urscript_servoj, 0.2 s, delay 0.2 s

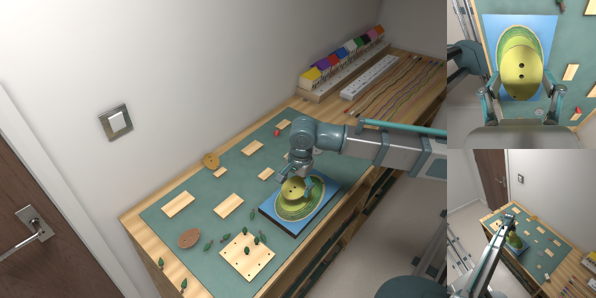R joints -29 93 65 65 0 -93 -64, 565 287 949, 0 -1 -100, 100 5 0, 75. Torso joints 659. Base. Camera 247 843 1696, 56 -48 -68, -69 -72 -7
servoj([-0.5103, 1.6181, 0.065, 0.065, -0.0060, -1.6185, -1.1153])
rq_move(56)
set_torso([0.659])
set_base([0.000, 0.000, 0.0000])

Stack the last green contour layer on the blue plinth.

servoj([-0.5139, 1.6094, 0.064, 0.064, -0.0028, -1.6112, -1.1113])
rq_move(83)
set_base([0.000, 0.000, -0.0001])
